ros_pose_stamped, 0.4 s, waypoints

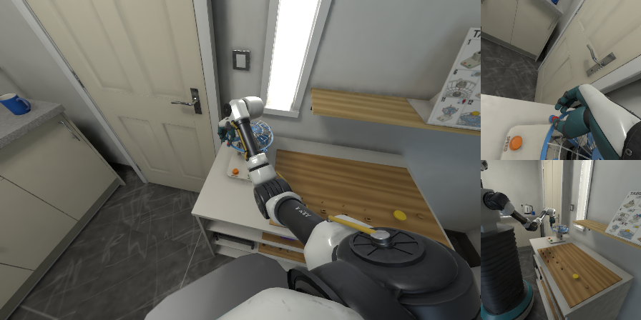R 621 -247 187, 1 0 -100, 90 45 0, 17, tips 15 33 124, 24 65 126, 6 66 126, -10 41 62, -22 39 57. Base. Head -26 47. Camera 71 -38 705, 60 -30 -74, -44 -90 1
pose: {position: {x: 0.6214, y: -0.2472, z: 0.1868}, orientation: {x: 0.527, y: 0.850, z: 0.001, w: 0.002}}
gripper: {position: 0.0171}
thumb: {thumb_x: 0.0148, thumb_y: 0.0333, thumb_z: 0.1236}
index: {index_x: 0.0236, index_y: 0.0650, index_z: 0.1255}
middle: {middle_x: 0.0065, middle_y: 0.0658, middle_z: 0.1258}
ring: {ring_x: -0.0099, ring_y: 0.0411, ring_z: 0.0619}
little: {little_x: -0.0219, little_y: 0.0394, little_z: 0.0571}
base: {forward: 0.0000, left: 0.0000, turn_left: 0.000}
head: {pan: -0.455, tilt: 0.822}

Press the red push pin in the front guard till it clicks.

pose: {position: {x: 0.6214, y: -0.2476, z: 0.1948}, orientation: {x: 0.527, y: 0.850, z: 0.000, w: 0.000}}
gripper: {position: 0.0302}
thumb: {thumb_x: 0.0149, thumb_y: 0.0242, thumb_z: 0.1243}
index: {index_x: 0.0236, index_y: 0.0671, index_z: 0.1257}
middle: {middle_x: 0.0063, middle_y: 0.0671, middle_z: 0.1257}
ring: {ring_x: -0.0099, ring_y: 0.0412, ring_z: 0.0653}
little: {little_x: -0.0214, little_y: 0.0397, little_z: 0.0584}
base: {forward: -0.0001, left: 0.0000, turn_left: 0.000}
